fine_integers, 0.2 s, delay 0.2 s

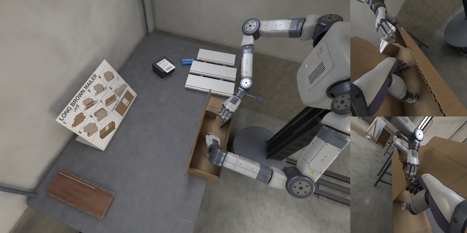R 423 109 48, 19 33 -92, 45 81 38, 34, tips 15 22 124, 21 72 125, 4 72 126, -12 72 122, -28 73 110. L 502 293 17, 26 -5 -96, 14 99 -2, 81, tips 14 1 124, 20 -95 125, 4 -94 125, -13 -95 121, -27 -94 107. Base. Camera 610 689 982, 10 -49 -86, -98 -20 0
42316,10937,4760,7479,28897,5718,3450,1511,2219,12412,2069,7163,12536,409,7175,12553,-1220,7221,12192,-2775,7344,10952,50190,29334,1706,1922,28655,-490,8053,1425,123,12414,2009,-9454,12488,413,-9407,12509,-1268,-9450,12147,-2747,-9439,10726,0,0,0

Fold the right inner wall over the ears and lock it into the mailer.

40278,5233,5315,10233,26041,8131,3479,1522,2211,12414,2128,7204,12533,412,7177,12551,-1217,7222,12189,-2781,7282,10949,50215,29334,724,1934,28713,-324,7883,1527,28,12439,2112,-9366,12529,415,-9349,12510,-1264,-9466,12146,-2814,-9621,10714,2,8,1
